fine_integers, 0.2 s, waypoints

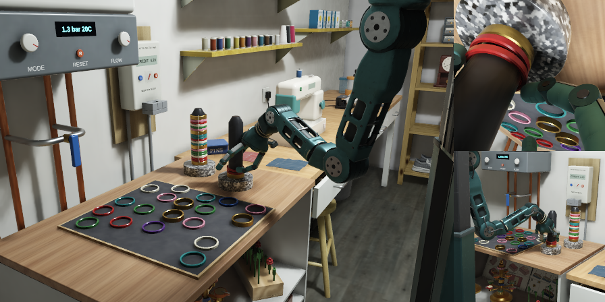R 465 -274 68, 47 9 -88, -32 94 -8, 87, tips 0 -71 153, 0 0 144, -73 42 153. Base. Camera 224 960 523, 21 -93 -30, -98 -22 0
46513,-27429,6808,-4595,26028,85,8671,0,-7073,15280,-21,-12,14405,-7274,4200,15258,0,0,0

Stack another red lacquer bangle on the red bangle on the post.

46513,-27429,6608,-4589,26040,77,8393,0,-5822,15453,-715,-420,13834,-7268,4196,15261,-72,0,-3
